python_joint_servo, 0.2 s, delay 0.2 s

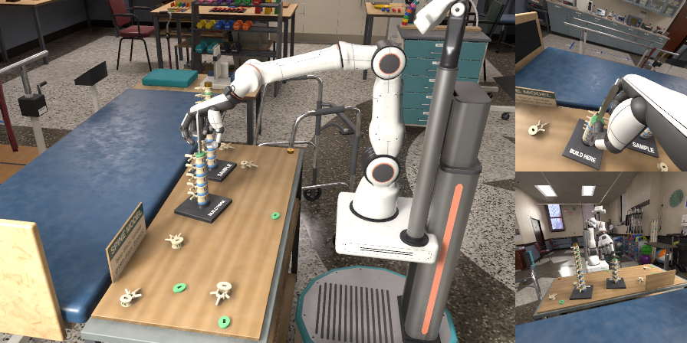R joints -6 -2 106 -9 39 18, 654 110 247, 11 32 -94, 96 -28 2, 20, tips 24 37 155, 24 96 157, 9 62 105, -14 56 91, -30 56 81. Torso joints 357. Base. Camera 225 1431 903, 15 -87 -48, -98 -18 0
arm.servo_j([-0.107, -0.042, 1.851, -0.151, 0.686, 0.311])
arm.gripper.move(0.020)
arm.move_thumb(0.024, 0.037, 0.155)
arm.move_index(0.024, 0.096, 0.157)
arm.move_middle(0.009, 0.062, 0.105)
arm.move_ring(-0.014, 0.056, 0.091)
arm.move_little(-0.030, 0.056, 0.081)
torso.move(0.357)
base.move(0.000, 0.000, 0.000)

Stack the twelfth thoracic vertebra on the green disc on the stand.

arm.servo_j([-0.168, -0.164, 1.780, -0.402, 0.769, 0.423])
arm.gripper.move(0.029)
arm.move_thumb(0.023, 0.032, 0.155)
arm.move_index(0.023, 0.102, 0.157)
arm.move_ring(-0.014, 0.057, 0.093)
arm.move_little(-0.030, 0.056, 0.084)
